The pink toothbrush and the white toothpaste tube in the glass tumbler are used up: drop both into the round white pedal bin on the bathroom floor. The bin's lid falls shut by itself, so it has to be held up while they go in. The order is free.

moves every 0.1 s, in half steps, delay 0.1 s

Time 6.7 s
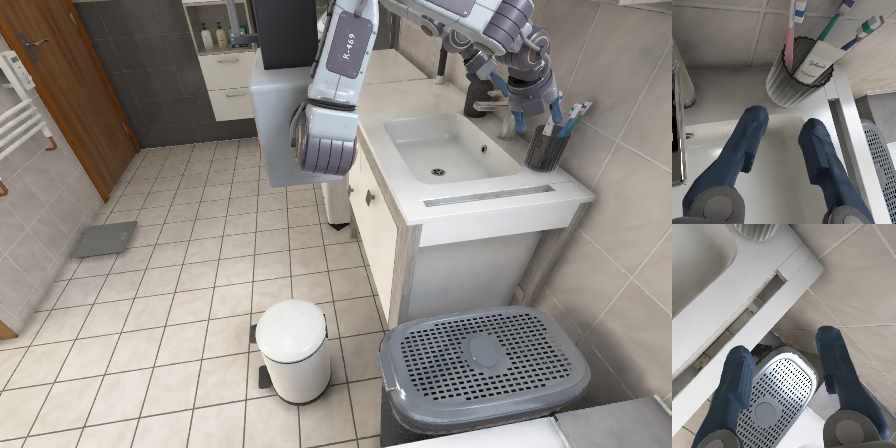C540 R598574410555580524580457459045e511506394 L606579466573563474475489404024e518522511

R516510557540556496500e514502491
R515512554540556494500e518504494
R513510554542554495500e518508500
R509512553542554495500e522510503
R507512553542552495500e528512502
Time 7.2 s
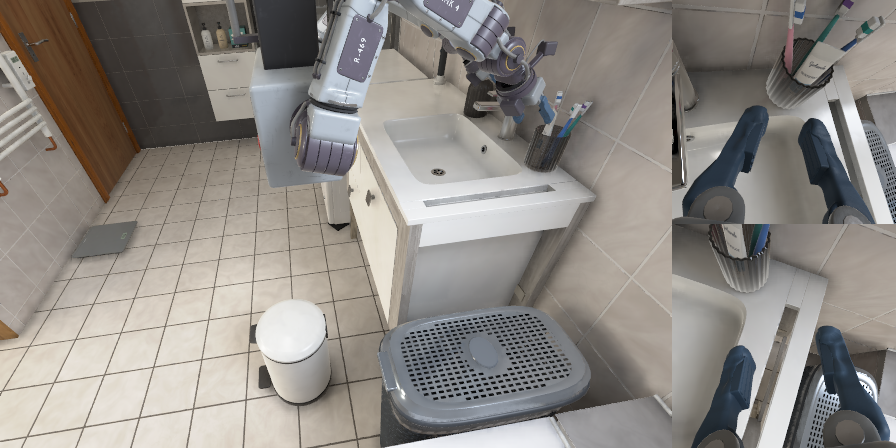C540 R601577421566572521555472421045e514507393 L606579467573563474475489404024e518522511

R508510551542550495500e532514503
R505508544536542493500e527514506
R503508533529532496500e523514507
R502504521519520498500e515510505
R502502511e508504502
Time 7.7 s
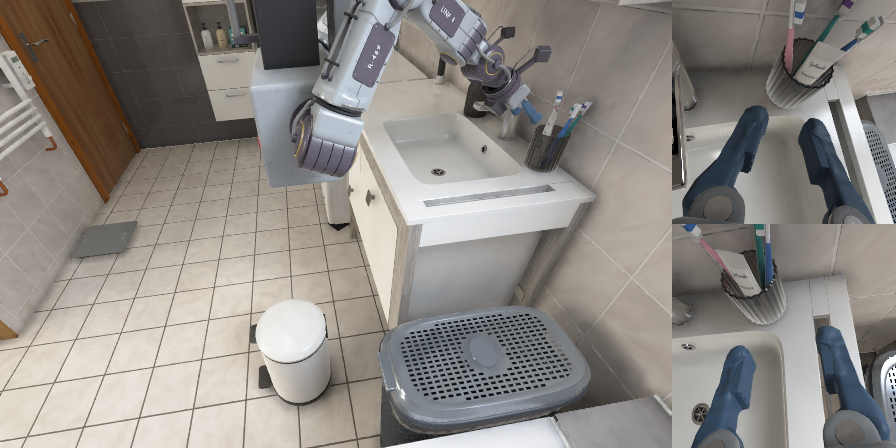C540 R602579431575564516524496403045e520510394 L606579467573563474475489404024e518522511

Re504502501
hold
hold
L517506497498502502494
L534514495493504503500
